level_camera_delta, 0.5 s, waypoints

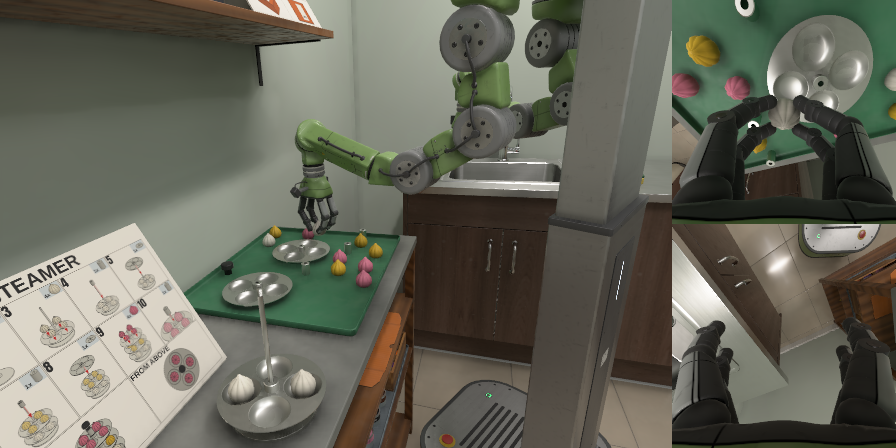R 438 278 1452, 0 100 0, -73 0 -69, 126, tips 18 -74 147, 18 74 147, -18 74 147, -18 -74 147. L -69 393 1096, 2 100 3, -77 -1 64, 17, tips 19 17 146, 18 -16 146, -18 -17 146, -18 18 146. Base. Camera 490, -2 33 94, 100 5 0

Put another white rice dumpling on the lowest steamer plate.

R500500500500500500500 L442496313504483496485t500498499i500504499m500503499r500496499
